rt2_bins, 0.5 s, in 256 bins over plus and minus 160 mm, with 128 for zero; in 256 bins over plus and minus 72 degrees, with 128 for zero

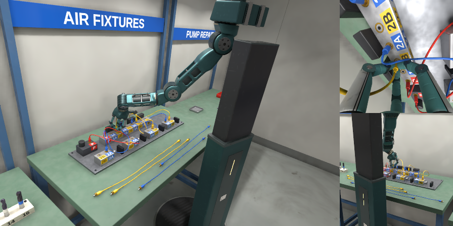R 417 386 81, 22 15 -96, -80 59 -9, 6, tips 0 -12 150, 9 5 150, -9 5 151. Base. Camera -656 835 730, 72 -56 -41, -57 -81 12

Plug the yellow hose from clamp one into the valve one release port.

0 128 128 126 128 128 128 199 128 128 128 128 128 128 128 128 128 128 128 128
